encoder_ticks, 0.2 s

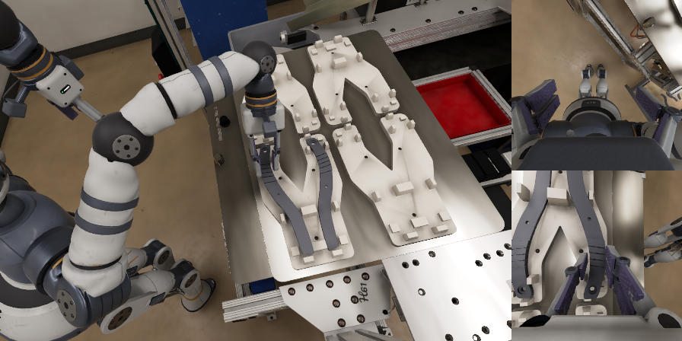R joints 147 -7 -32 57 9 -98 -69, 431 -336 49, -39 -21 -90, -70 71 14, 30. L joints 160 5 88 76 -38 -104 77, 280 -28 192, 0 0 -100, 0 -100 0, 120. Torso joints 407. Camera 207 -554 603, 31 36 -88, 55 -82 -15
3724,1966,1680,2694,2146,929,1267,30,3872,2104,3052,2908,1614,862,2922,120,407

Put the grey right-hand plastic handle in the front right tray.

3722,1966,1681,2695,2147,932,1268,0,3872,2104,3052,2908,1614,862,2922,120,407
